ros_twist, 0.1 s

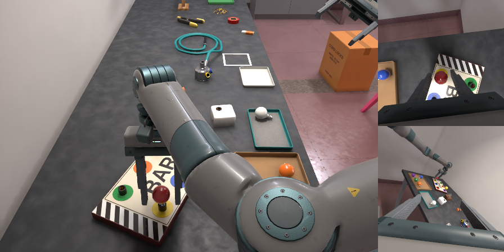R 603 -106 253, 0 97 -26, 91 11 41, 128. L 519 626 66, -21 16 -97, 60 80 0, 62. Camera 151 827 603, 62 -47 -63, -61 -79 -1

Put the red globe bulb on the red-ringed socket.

right_twist: {linear: {x: 0.000, y: 0.000, z: 0.000}, angular: {x: 0.00, y: 0.00, z: 0.00}}
right_gripper: {position: 0.128}
left_twist: {linear: {x: 0.011, y: 0.002, z: -0.001}, angular: {x: 0.16, y: 0.13, z: -1.84}}
left_gripper: {position: 0.062}
